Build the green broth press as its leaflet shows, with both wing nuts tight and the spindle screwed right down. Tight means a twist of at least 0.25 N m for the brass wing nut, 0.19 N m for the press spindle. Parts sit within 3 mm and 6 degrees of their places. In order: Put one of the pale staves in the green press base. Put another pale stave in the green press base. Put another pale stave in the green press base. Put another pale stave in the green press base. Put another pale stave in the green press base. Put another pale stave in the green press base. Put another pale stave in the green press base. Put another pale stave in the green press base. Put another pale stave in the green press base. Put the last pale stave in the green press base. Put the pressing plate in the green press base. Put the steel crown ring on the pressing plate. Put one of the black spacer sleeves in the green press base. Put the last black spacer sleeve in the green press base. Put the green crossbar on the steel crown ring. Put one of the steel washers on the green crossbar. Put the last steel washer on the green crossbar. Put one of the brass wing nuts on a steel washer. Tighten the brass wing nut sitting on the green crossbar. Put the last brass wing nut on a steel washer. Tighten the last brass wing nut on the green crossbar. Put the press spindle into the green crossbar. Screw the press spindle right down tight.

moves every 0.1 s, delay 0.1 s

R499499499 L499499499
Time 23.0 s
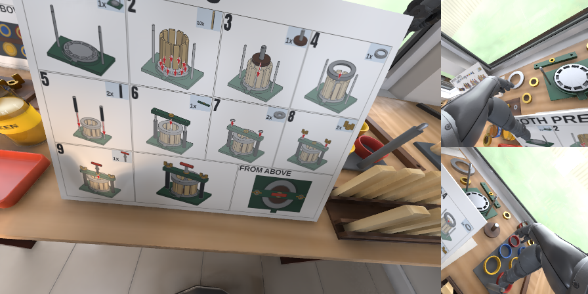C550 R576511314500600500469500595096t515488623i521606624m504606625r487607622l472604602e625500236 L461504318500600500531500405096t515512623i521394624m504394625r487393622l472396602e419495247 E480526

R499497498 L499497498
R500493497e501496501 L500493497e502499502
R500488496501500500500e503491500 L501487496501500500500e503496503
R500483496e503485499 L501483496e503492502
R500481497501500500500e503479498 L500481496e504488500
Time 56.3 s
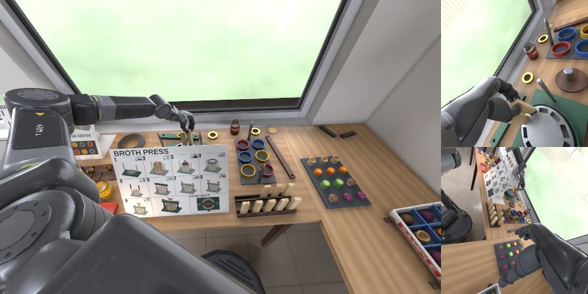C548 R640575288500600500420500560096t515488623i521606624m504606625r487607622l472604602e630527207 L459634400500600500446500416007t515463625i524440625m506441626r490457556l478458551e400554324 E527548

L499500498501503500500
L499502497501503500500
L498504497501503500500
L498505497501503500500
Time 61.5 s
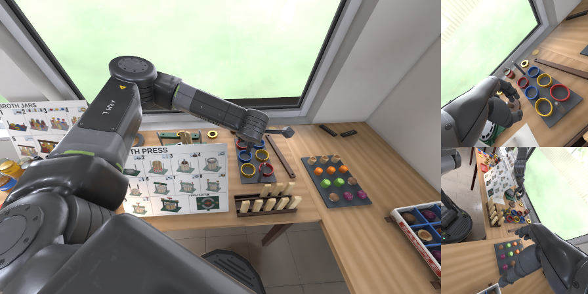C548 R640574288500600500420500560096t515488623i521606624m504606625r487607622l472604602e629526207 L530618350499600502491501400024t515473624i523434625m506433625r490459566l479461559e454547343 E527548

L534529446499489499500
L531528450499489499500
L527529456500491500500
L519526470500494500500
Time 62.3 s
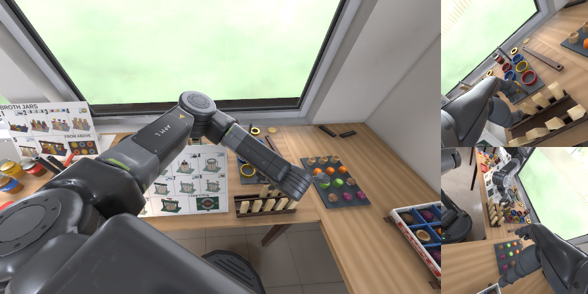C548 R640574288500600500420500560096t515488623i521606624m504606625r487607622l472604602e629526207 L546636327499600500508501400024t515473624i523434625m506433625r490459566l479461559e482563337 E527548

hold
hold
L499503499499499499500
L498508500
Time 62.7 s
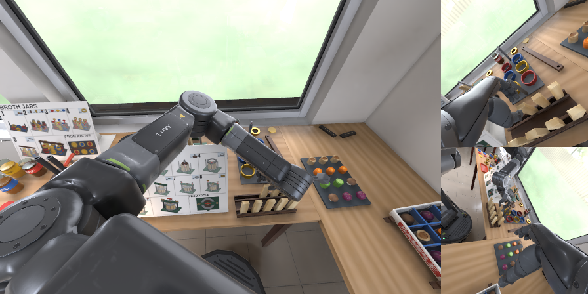C548 R640574288500600500420500560096t515488623i521606624m504606625r487607622l472604602e629526208 L546636327500600500508500400024t515473624i523434625m506433625r490459566l479461559e482563337 E527548

L498514500
L498516500
L499514500
L499509499t500498500i500503500m500502500
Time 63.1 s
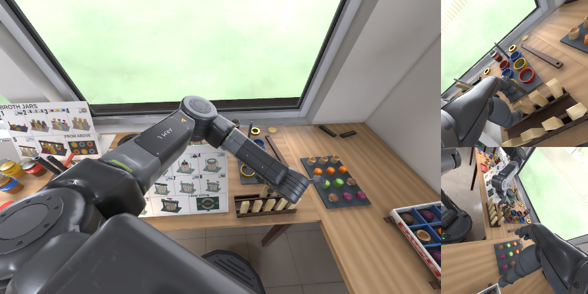C548 R640574288500600500420500560096t515488623i521606624m504606625r487607622l472604602e629526207 L546642327500600499509499400024t515473624i523434625m506433625r490459566l479461559e482567336 E527548

L499504500t500496500i500505500m500504500
Lt500496500i500505500m500504500
Lt500496500i500505500m500504500
Lt500497500i500505500m500504500
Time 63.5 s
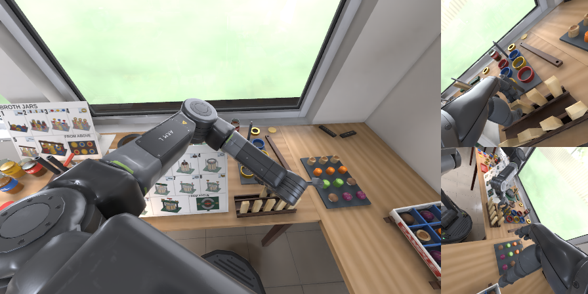C548 R640574288500600500420500560096t515488623i521606624m504606625r487607622l472604602e629526207 L546643327500600499509499400015t515468624i524439626m506438625r490459566l479461559e482568336 E527548

Lt500497500i500505500m500504500
Lt500497500i500506500m500505500
Lt500501500i500501499m500505500
Li500500499m500505500
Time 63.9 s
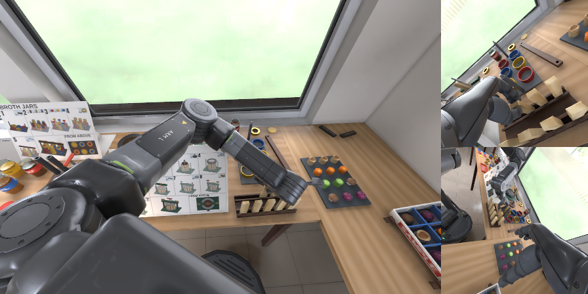C548 R640574288500600500420500560096t515488623i521606624m504606625r487607622l472604602e629526207 L546643327500600500509499400010t515468625i524444626m506443625r490459566l479461559e482568336 E527548

L499499499t500494498i499504499m500501499r500500499
Lt501486496i499507498m500501498r500500497l500500498
Lt501483495i499509498m500503497
Lm499505497r500500497l500500497
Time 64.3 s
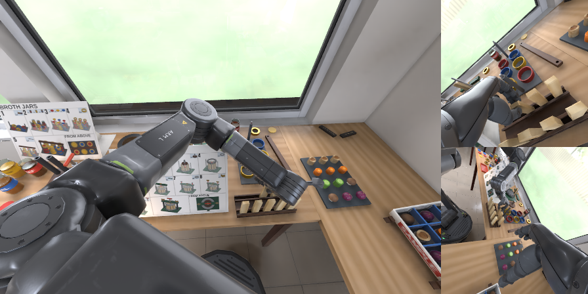C548 R640574288500600500420500560096t515488623i521606624m504606625r487607622l472604602e629526207 L546643327500600500509499400008t515466624i524444626m507443625r490459564l479460558e482568336 E527548

L499494499t501486496i498509497r500500497
L498489499r500500497l501499498
L498480500r500500497l501499498e499487503
L496472502e498480504
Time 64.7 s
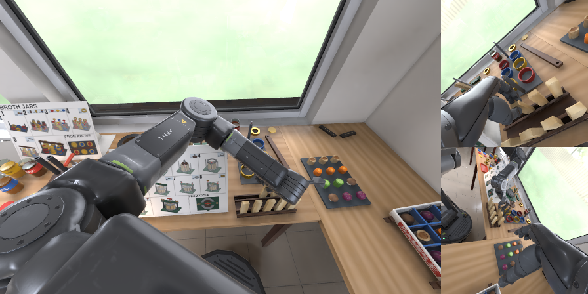C548 R640574288500600500420500560096t515488623i521606624m504606625r487607622l472604602e629526207 L546640327500600500509500400008t515466624i524445626m506443624r490459561l479460555e481566337 E527548

L487463512500497500500m500505498r500500497l500500498
L476458523500495500500
L467455533500493500500t502486495r500499497l500500498
L462454538500492500500
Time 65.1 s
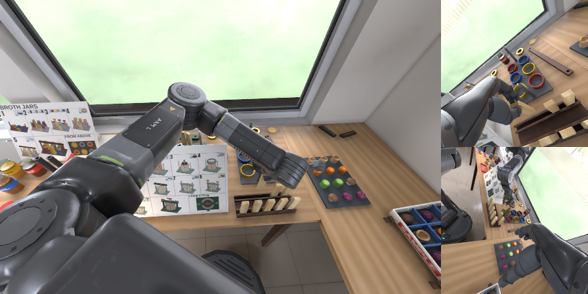C548 R640575288500600500420500560096t515488623i521606624m504606625r487607622l472604602e629526208 L538625335501600500514500401007t515466624i524445626m506443625r490459558l479460552e471556341 E527548

L460454540499491500500e453470509
L459454539500491500500r499499499l500499499
L459456538500491501500
L457460538500491501500
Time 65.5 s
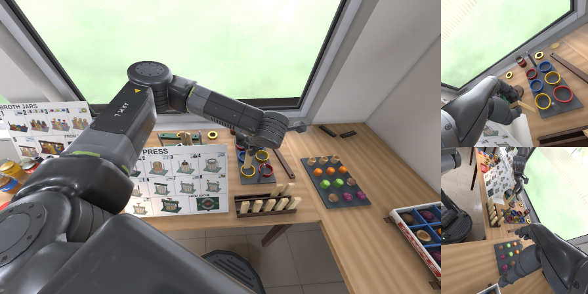C548 R640575288500600500420500560096t515488623i521606624m504606625r487607622l472604602e629526207 L523607350501600499526499403007t515466624i524445626m506443625r490458556l478459551e453545343 E527548

L453465539500491500500e452484496
L449472538500491500500e451487493
L445479538500491500500e452490490
L442485536500491501500
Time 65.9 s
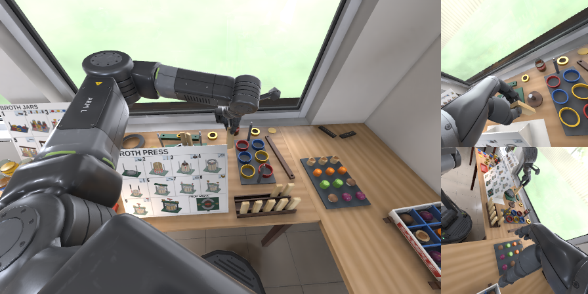C548 R640575288500600500420500560096t515488623i521606624m504606625r487607622l472604602e629527207 L504596365501600499538499407007t515466624i524445626m506443625r490458556l478459551e434540341 E527548

L439487537501491500500
L438492535500491500500t503486496i498509496r500499500
L438497534500491500500e460504483
L437500533500491500500e463504482
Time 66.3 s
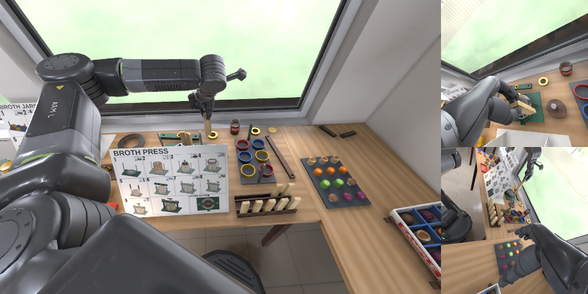C548 R640574288500600500420500560096t515488623i521606624m504606625r487607622l472604602e629526207 L480592380501600499549498413007t515466624i524445625m506443625r490457556l478459551e416541334 E527548

L436504531501491501500e465506481
L437508528501492501500e468509481
L440514526501492500500e475510484
L445518523500493500500e478509485
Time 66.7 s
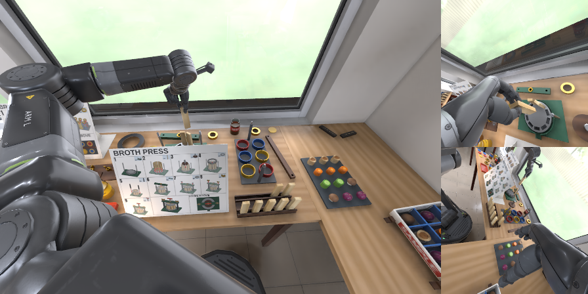C548 R640574288500600500420500560096t515488623i521606624m504606625r487607622l472604602e629526207 L455595392501600499558499419007t515466624i524445625m506443625r490457556l478459551e404544327 E527548

L457524518500494500500
L468530513501495501500
L481538507
L491542503
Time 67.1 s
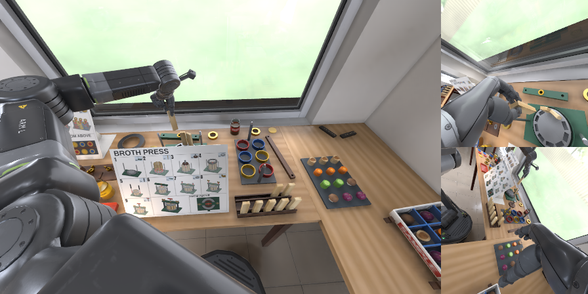C548 R640575288500600500420500560096t515488623i521606624m504606625r487607622l472604602e630527207 L442608398500600499564499423007t515466624i524445625m506443625r490457556l478459551e400549325 E527548

L497545500
L500547499
L500544499t504486495i497510496m500505498e509510507
L500537499
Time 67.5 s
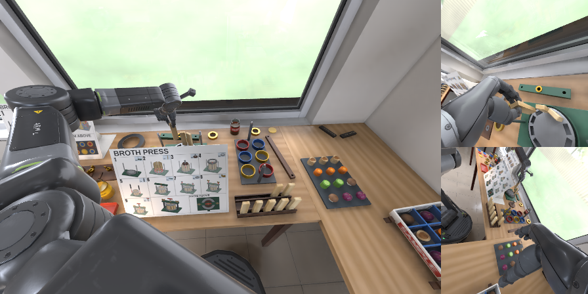C548 R640575288500600500420500560096t515488623i521606624m504606625r487607622l472604602e630527207 L441626398500600499564500423007t515466624i524445625m506443625r490457556l478459551e402554327 E527548

L500525499500500499500
L500517498
hold
L500501499
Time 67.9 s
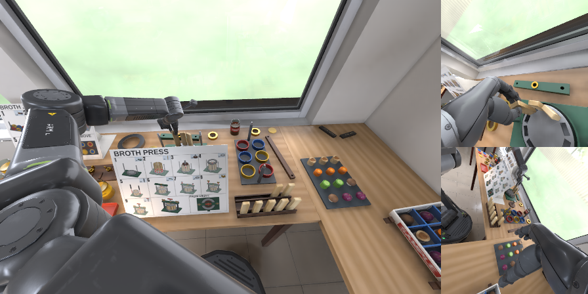C548 R640575288500600500420500560096t515488623i521606624m504606625r487607622l472604602e630527207 L441635398501600499564499423007t515466624i524445625m506443625r490457556l478459551e404556328 E527548

hold
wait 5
L500499500501499500500
L500500501501497501500
L500501501501496501500
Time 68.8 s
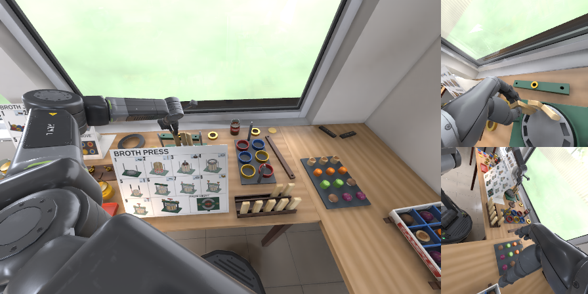C548 R640575288500600500420500560096t515488623i521606624m504606625r487607622l472604602e630527207 L441635398501600500565500424007t515466624i524445625m506443625r490457556l478459551e404556328 E527548

L500503501501495500500
L500504500
L500505500
L499505499
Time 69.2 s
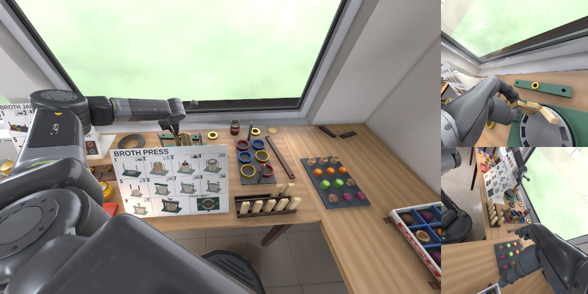C548 R640575288500600500420500560096t515488623i521606624m504606625r487607622l472604602e630527207 L441636399500600501568500427007t515466624i524445625m506443625r490457556l478459551e406557329 E527548

L499505499
L499504499
L500504499
L500504499
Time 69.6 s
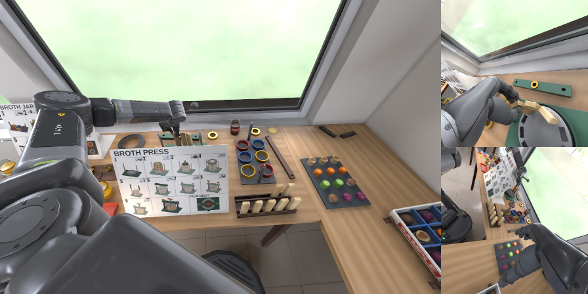C548 R640575288500600500420500560096t515488623i521606624m504606625r487607622l472604602e630527207 L441639399500600501568500427007t515466624i524445625m506443625r490457556l478459551e406558329 E527548

L500504499
L499503499
L499502499
hold
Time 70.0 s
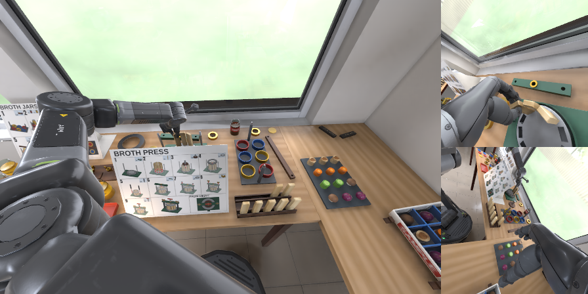C548 R640575288500600500420500560096t515488623i521606624m504606625r487607622l472604602e630527207 L441640399500600501568500427007t515466624i524445625m506443625r490457556l478459551e407559329 E527548

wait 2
Lt501493498i499506498m500502499
Lt499500500i500501500m500501500
Lt500501500i500499500m500499500
Lt500501500i500498500m500498500
Lt501501500i500497500m500497500
Lt501502500i500497500m500497500
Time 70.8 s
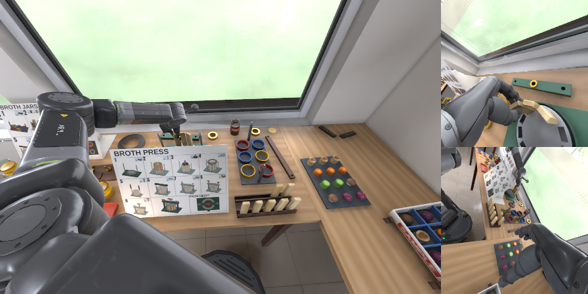C548 R640575288500600500420500560096t515488623i521606624m504606625r487607622l472604602e630527207 L441641399500600501568500427012t515468624i524443626m507441625r490457556l478459551e407559330 E527548

Lt500505500i500492500m500494500r500501502l500500502
Lt500503500r500502506l500501503
Lr500500505l501502506
Lr500501503l501502505
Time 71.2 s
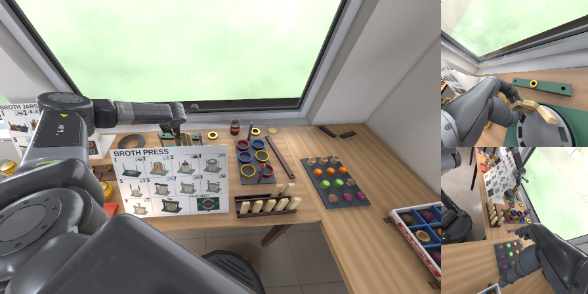C548 R640575288500600500420500560096t515488623i521606624m504606625r487607622l472604602e630527207 L441641399500600501568500427022t515472624i524435626m507435625r490459560l478459554e407559330 E527548

L500493499r500500502l500500503
L500481499r500500502l500500502
L508469496500501500500m500499500r500500502l500500502
L521464490500503500500r500500502e500487501
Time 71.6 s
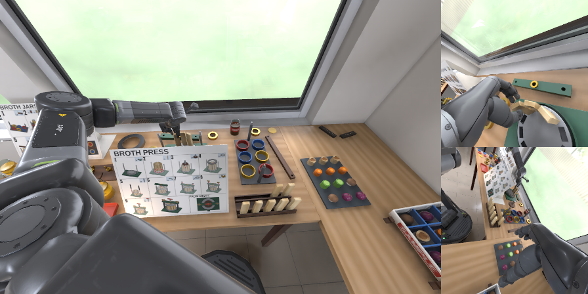C548 R640575288500600500420500560096t515488623i521606624m504606625r487607622l472604602e630527207 L442636399500600501568500427023t515472624i524434626m507435625r490459563l478460558e405557329 E527548

L538465483500506500500t500501500e506487505
L550470477500508501500r500500501e513490509
L557475474500508501500r500501501e519493512
L559475474500508500500e523491514
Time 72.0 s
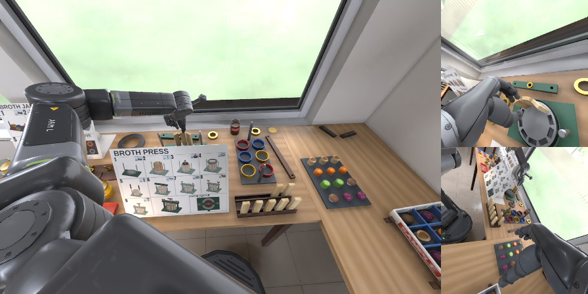C548 R640574288500600500420500560096t515488623i521606624m504606625r487607622l472604602e630526207 L457623392499600501562501422024t515473624i524434626m507434625r490459565l478461559e410552332 E527548

L559477473500509500500r500501501e528491515
L559480472499509500500e531492516
L559481472499509500500e535492515
L559485472500509500500e540495515
